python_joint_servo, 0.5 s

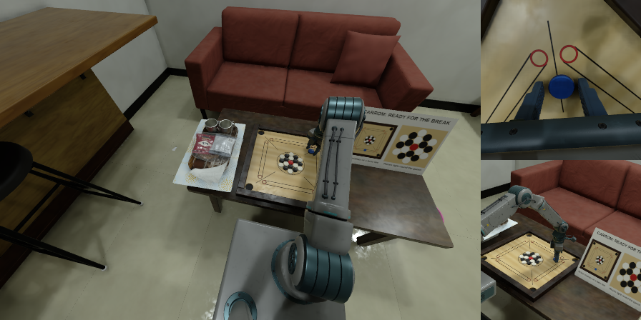R joints 1 63 -12 74 15 45 30, 674 -93 510, -1 0 -100, -74 -67 1, 45. Torso joints 264. Base. Camera -6 167 1265, 56 13 -82, 23 -97 0
arm.servo_j([0.023, 1.093, -0.214, 1.295, 0.261, 0.789, 0.526])
arm.gripper.move(0.045)
torso.move(0.264)
base.move(0.000, 0.000, 0.000)

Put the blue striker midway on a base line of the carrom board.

arm.servo_j([0.024, 1.091, -0.213, 1.299, 0.261, 0.786, 0.525])
arm.gripper.move(0.030)
